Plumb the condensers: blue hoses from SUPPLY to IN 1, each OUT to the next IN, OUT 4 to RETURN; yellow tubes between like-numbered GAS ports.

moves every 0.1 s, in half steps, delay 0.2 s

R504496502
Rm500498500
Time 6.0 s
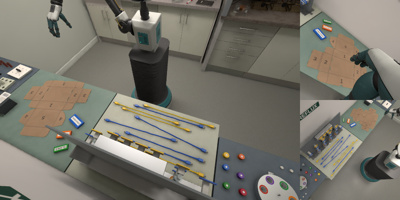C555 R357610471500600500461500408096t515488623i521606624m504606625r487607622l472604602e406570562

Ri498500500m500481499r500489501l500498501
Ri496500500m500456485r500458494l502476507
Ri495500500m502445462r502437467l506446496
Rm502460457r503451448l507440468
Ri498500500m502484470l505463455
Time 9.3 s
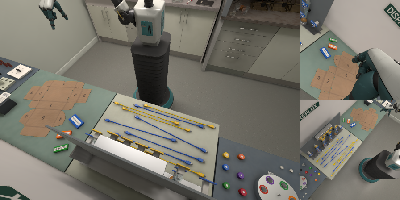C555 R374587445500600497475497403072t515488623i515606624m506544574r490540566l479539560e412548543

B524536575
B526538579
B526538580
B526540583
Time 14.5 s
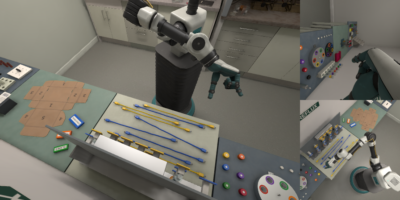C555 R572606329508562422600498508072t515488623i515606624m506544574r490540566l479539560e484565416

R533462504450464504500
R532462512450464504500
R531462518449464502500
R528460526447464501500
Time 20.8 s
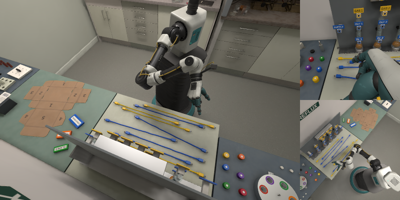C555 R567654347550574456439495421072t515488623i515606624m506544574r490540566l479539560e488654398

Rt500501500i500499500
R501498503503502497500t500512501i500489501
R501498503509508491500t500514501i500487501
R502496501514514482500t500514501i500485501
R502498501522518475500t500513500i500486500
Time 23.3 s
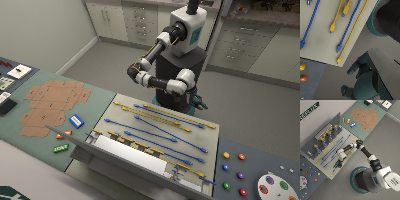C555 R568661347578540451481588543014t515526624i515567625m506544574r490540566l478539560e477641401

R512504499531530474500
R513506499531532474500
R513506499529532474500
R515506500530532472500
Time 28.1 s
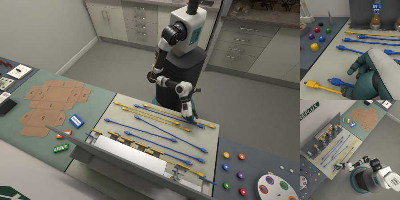C555 R568700348560574469460495409014t515526624i515567625m506544574r490540566l478539560e504696447

R534524473500498500500t501506499i501496499m500500499r500500499l501500499
R539530476501496503500t500501500i500501500m500499500r500501500
R528530486t501506499i501495499m500500499r500500499
R513526495500500500500t501511497i501490497m500500497r500500497l500500497
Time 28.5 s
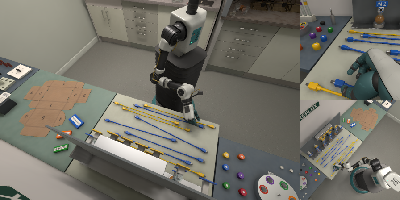C555 R572703344560574470461495408012t515528624i515566625m506544574r490540566l479539560e511697445

R503518499t501514496i501486496m500500497
R500514500t499493502i499505502m500500502r500500501l500500501
R499514502t498490502i498508503m500500502l500500502
R500516500t499498501i500503501m500500502l500500502
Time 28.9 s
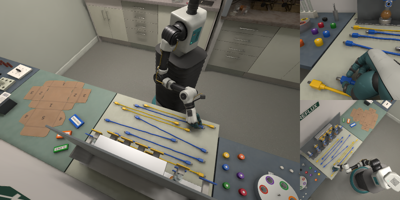C555 R576708342560574471462495408001t516535622i516559623m506544571r490540563l479539557e517699445

R504504500t500515496i502486496m500500498r500501499l500500499
R506502501t501527490i504474490m500500497r500500497l501500497
R504500500t501527489i504475489m500500497
Rt501526489m500500497r500500497l501501497
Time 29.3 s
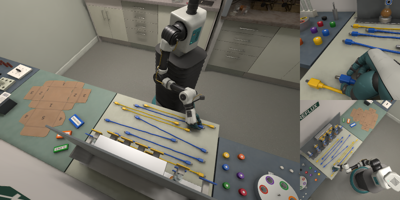C555 R576710342560574471462495408004t518533624i516561624m506543573r490540565l479539559e517699446

Rm500500497r500500497
Ri502475489m500500497l500500498
Rm500500497r500500497l500500498
hold
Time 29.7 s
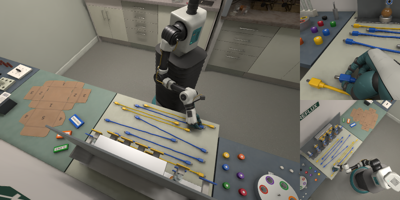C555 R576710342560574471462495408001t518536623i519560624m507543569r491540561l479540555e517699446

Rt501526489m500500497r499501497l500501498
R502496501
R502482501
R502460501m500501498r500501499l500501499
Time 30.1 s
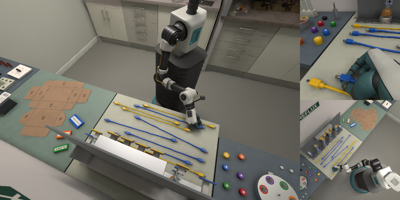C555 R576710342560574471462495408001t517535623i516560624m507544565r490540558l479540553e517699446

R499434502t501518493i503481493
R499420502499502502500t500510497i502489497r500501499l500501499
R497408501497506507500m500501499r500501499
R496398498496512514500t500510497i502489496m500501500r500502499
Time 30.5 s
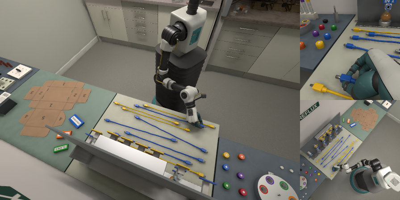C555 R576703342560574471462495408002t517536623i516561625m507544563r490541557l478541551e517698443

R495392498495514515500t501512496i502488496
R493390495494516519500t501516494i502485494
R488388493493518521500t502519493i503483493
R486390492494516519500t502521491i504480491
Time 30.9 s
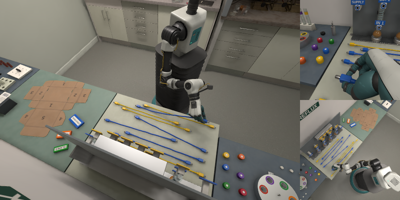C555 R574683341552578465456489411003t516535624i516561625m507545562r490543556l478542551e527698435

R486388492494516519500t502524490i504477490
R485390494494516519500t502522491i503479491
R487390494494516519500t501513495i498487495
R487388494494514519500t503510497i495490496
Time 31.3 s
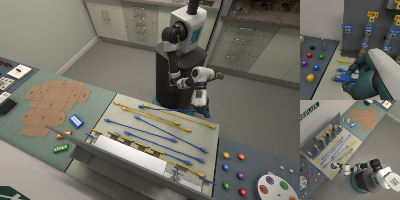C555 R571660338536582456447478418002t517536623i520560625m507545562r490543556l478542551e546691422

R485388495494514519500t504510497
R484390497495516517500i500490497
R482390501495518517500t502513496i502489497
R483390503496518518500t500516494i502486495
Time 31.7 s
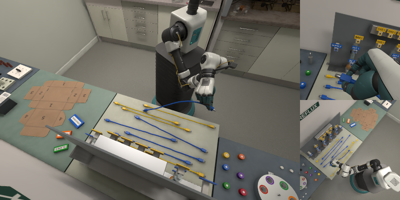C555 R567637336519584449443467425003t518534624i516560624m507545562r490543556l478542551e562677409

R484404506497516516500t500518493i503482493
R486420507496512514500t501520492i504479491
R491446505496508509500t501523491i505477490
R494466504498506505500t501525488i505474488
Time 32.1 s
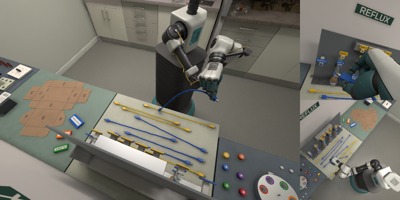C555 R562615336502584446438458433002t519536623i516561625m507545562r490543556l478542551e572660400

R498484504
hold
Rt501525489
hold
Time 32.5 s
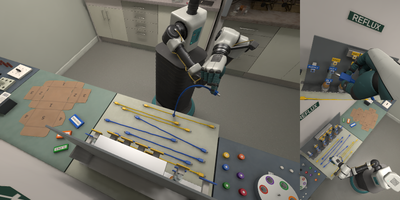C555 R561607337495583445437454437002t519536623i517561625m507545562r490543556l478542551e575654398

hold
hold
hold
R498496504
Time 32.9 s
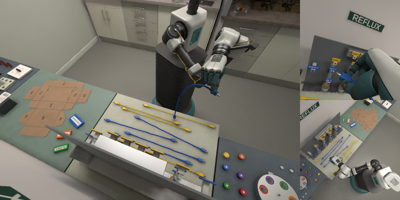C555 R561607337495583444437454437002t519536623i516561624m507545562r490543556l478542551e575655398

hold
hold
hold
hold
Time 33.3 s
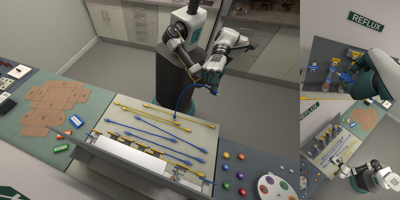C555 R560607337495583444437454437002t519536623i516561624m507545562r490543556l478542551e575655398

B497498499
B491494495
Rt500525489 B483488490
B474483486
Rt499524490 B467478483
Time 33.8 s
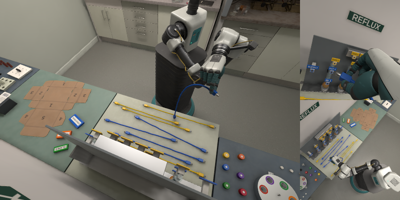C555 R559608337495583445437454437002t519536623i516561624m507545562r490543556l478542551e572655398

Rt498516494i503482493 B463475481
Rt497509497i502489496 B460473479
B458472477
B459473478
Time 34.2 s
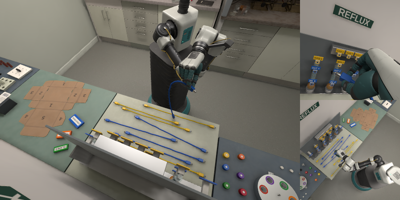C555 R535607343492583445434454441002t518536623i516560624m507545562r490543556l478542551e553655403

B461474479
B466477481
R505496502 B472481484
B478486488
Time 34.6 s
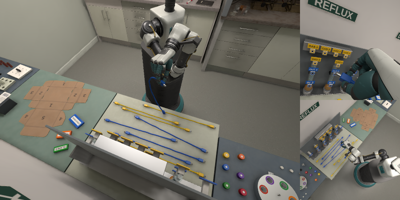C555 R506607352489583445430454445003t517535624i516560624m507545562r490543556l478542551e527655411

B486491493
hold
hold
hold
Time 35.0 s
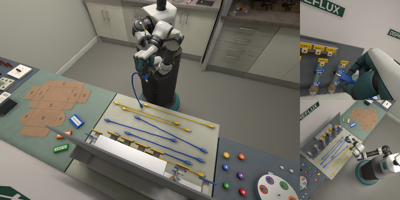C555 R489607359487583446428454448003t517534624i516560624m507545562r490543556l478542551e514654417

hold
hold
hold
hold
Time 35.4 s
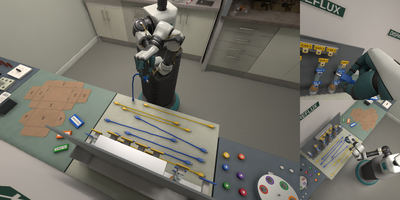C555 R491608358487583446428454448003t517534624i516560624m507545562r490543556l478542551e513655417

Rt500511497i501490497
hold
hold
hold
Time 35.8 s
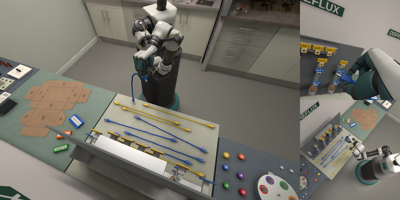C555 R489607359487583446428454448003t517534624i516560624m507545562r490543556l478542551e513655417

hold
R485488513501504503500
R472480523501510507500
R460484537499520513500
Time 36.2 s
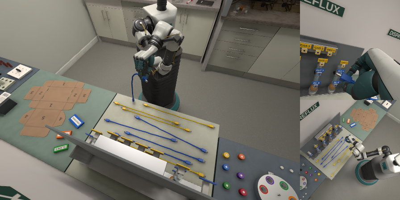C555 R490607358487583446428454448003t517535624i516561625m507545562r490543556l478542551e513655417

R450496548498528514500
R446512557500532515500t500512496i502488496
R446528559502534516500
R447548551500534515500t501515494i503485494
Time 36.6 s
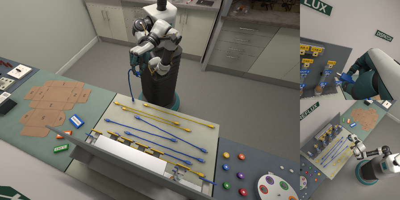C555 R481605365473581448425449458003t517535624i516561625m507545562r490543556l478542551e511655416

R448564538498534514500t501518493i503482493
R448578519494532513500t501521492i503480492
R449588497488528512500t501519493i503482493
R454590475484520506500t501516494i503485494
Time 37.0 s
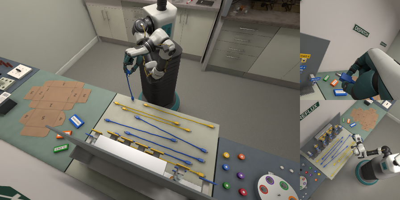C555 R468615376453577457423440477003t517535624i516560624m507545562r490543556l478542551e501668421

R456586461482514501500t500510497i502490497
R457582453481510494500t500512496i502489496
R457580448479508488500t500515495i502485495
R456576446481508483500t501518493i502482493
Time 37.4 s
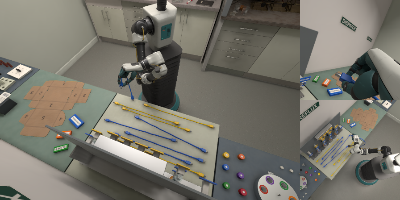C555 R457634371443570457424435496003t517535624i516561624m507545562r490543556l478542551e480682431

R453574449483508479500t502521492i503480492
R448574449483510475500t503524490i504477490
R443572451482514472500t503526488i505475488
R442564457484516471500i502474488
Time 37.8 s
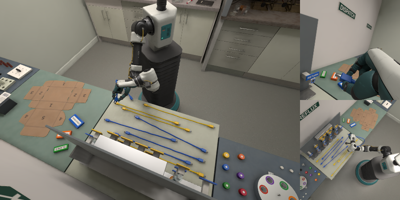C555 R447652359447570451418444509002t516535624i516561624m507545562r490543556l478542551e465683435

R444560464487516470500t506525488i499473487
R444556469489518467500i503473488
R443552471490520467500
R443548475492520468500
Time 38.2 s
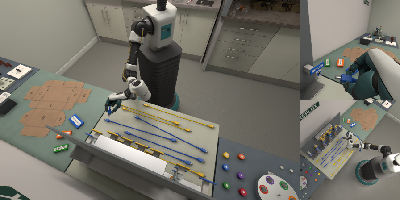C555 R435668349457574448410464524001t514536623i517561625m507545562r490543556l478542551e456680434

R446546478492518468500
R450540474493516471500
R456534470494512478500
R468524464499506488500
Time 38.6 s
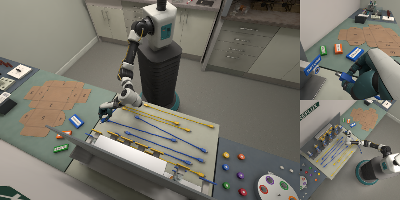C555 R423680342468580449409488539001t518537623i515561625m507545562r490543556l478542551e449674431

R478512462500502496500
R490502469
R493496482t502522491i505476490
R497494492t501514495i503484494
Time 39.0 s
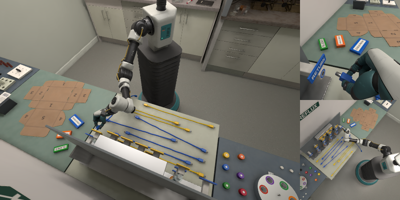C555 R416687334474582449410499544001t518537623i515561625m507545562r490543556l478542551e451669425

Rt500509497i502489496
hold
hold
Rt501511497
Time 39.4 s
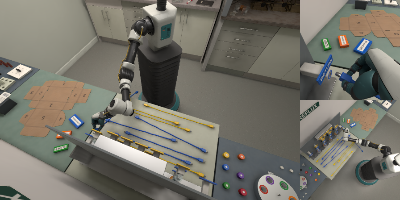C555 R415686331474582449410499544003t518536623i516561625m507545562r490543556l478542551e453667423

hold
hold
hold
R497498497502496496500
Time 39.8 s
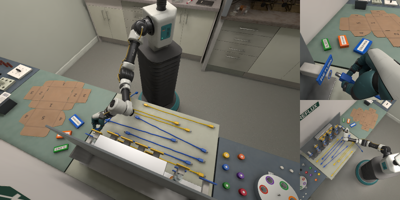C555 R415686331474582449410499544003t518535624i516561625m507545562r490543556l478542551e453667423

R495500491502492495500
R494498489502492495500
R494498489502494495500
R495496491
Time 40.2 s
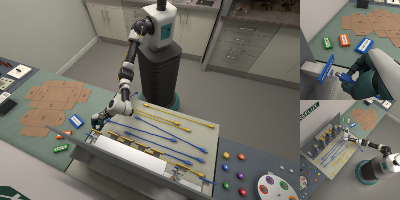C555 R414687330477583449409500542003t518535624i516561625m507545562r490543556l478542551e453667422

R496496494
R499494497
R500494500
Rt501514495i502486496
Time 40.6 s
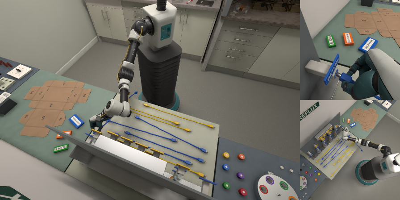C555 R413688327481584450408502539003t517535624i516561625m507545562r490543556l478542551e453665420

Rt502517493i503483494
Rt502520492i503480492
Rt503522490i504477490
Rt503526488i505473487
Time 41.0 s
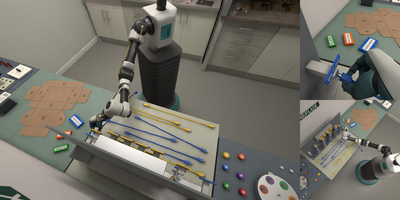C555 R413687327481584450408502539003t517536624i515561625m507545562r490543556l478542551e454664420

R497492501500494500500i505474488
R496488498500488500500
R496486494499486502500
R496488489497490501500
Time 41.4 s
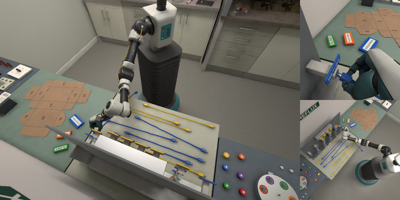C555 R413687327481585450408502538002t517536623i516561625m507545562r490543556l478542551e453664420

R498490484497494501500
R500490480
hold
Rt507524489i505472487
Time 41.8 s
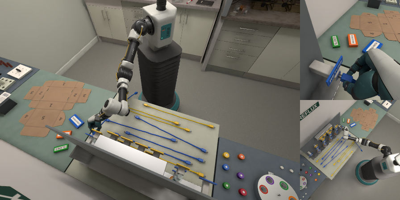C555 R412686326484585449405502532001t515537623i515561625m507545562r490543556l478542551e452664421

hold
R503494488t504524489
R503494488
Rt505526488i505470486
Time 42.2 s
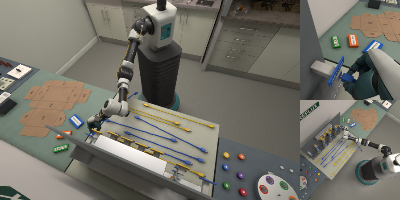C555 R412686326484585449405501532001t514537623i516562625m507545562r490543556l478542551e452664420

R502496495t506528487i506469485
R502496501t505523490i505474489
R501496503t502509497i502490497
R500496504t500499500i501501500
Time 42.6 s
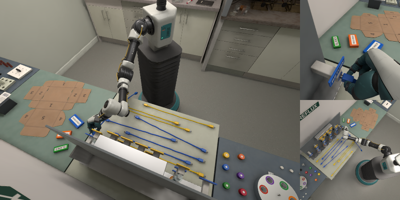C555 R412686326484585449405502532001t513538623i515562625m507545562r490543556l478542551e452664420

R503498512493494501500t499497500i500503500
R506500522487488505500
R506500531482486507500i500501500
R507498534482484507500t502501501i500497500m499498512r500497510l501497509
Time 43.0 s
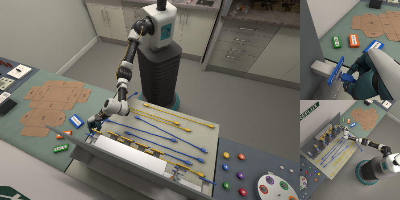C555 R412686326485583447405502530004t514535623i516564625m507545562r490543556l478542551e449666423

R507498525487488505500r500497511
R506498516490492502500t502501501i500496500
Rt500502501i500496501
Ri500496500
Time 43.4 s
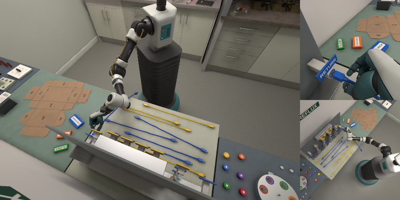C555 R413687332487576436402500520003t514535624i516563625m506543572r490540564l479539558e436669436

Rt500502500i500495500
Rt501512496i502488496m500500499r500500499l500500499
R500494500t500501500i500498500m501500500l500500499
R500492496t501506498i501495498m500500499
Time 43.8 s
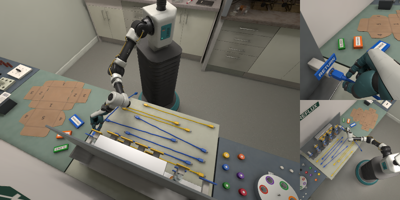C555 R414687332488574434402500518000t515536625i516558626m506543574r490540566l479539560e433669437

R500492491t502511496i502489496m500500497r500500497l500500498
R499492487t502513496i502488496l501500497
R499494482t502513496i502487496m500500497r500500497
R501494478t502515495i502485495m500500497r500500497l501501497
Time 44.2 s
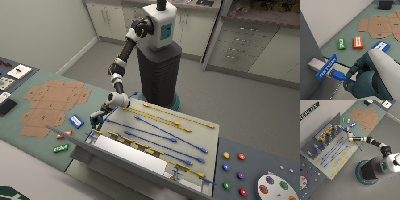C555 R414687331488575434402500519000t514538624i516557625m506544573r490540565l479539558e435669436

R499496478t503514496i503486495m500500497r500500497
R497496477t502512496i502488495m500500497r500500497l500500498
R497496477t502510497i501490497m500500497r500500497l500500498
Rt502508498i501492497m500500497l500500498
